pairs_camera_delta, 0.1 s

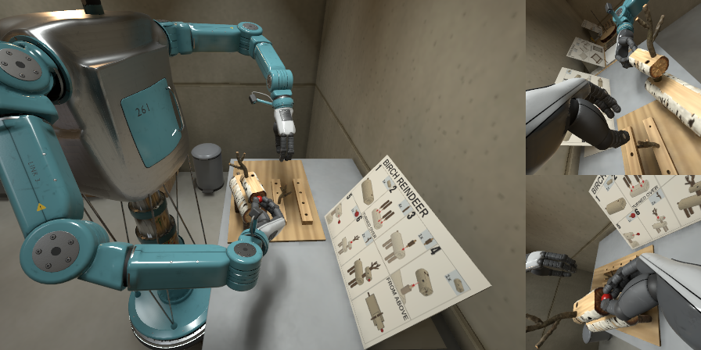R -6 71 663, -32 -56 76, 81 25 52, 8, tips 15 34 123, 23 56 124, 7 59 125. L 59 -69 803, -4 83 56, -28 -55 79, 34, tips 15 -23 124, 24 -72 126, 7 -72 125. Base. Camera 1460, 1 -81 -59

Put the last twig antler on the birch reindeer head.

R: position x=+0 y=+0 z=+0 rotation rx=+0.1 ry=+0.0 rz=+0.0 grip=-8 thumb thumb_x=+2 thumb_y=+17 thumb_z=-6 index index_x=-2 index_y=-9 index_z=-4 middle middle_x=+0 middle_y=-8 middle_z=-4 | L: position x=+2 y=+42 z=+34 rotation rx=-0.5 ry=+0.3 rz=+0.4 grip=-1 thumb thumb_x=+0 thumb_y=+0 thumb_z=+0 | base forward=+0 left=+0 turn_left=+0.0
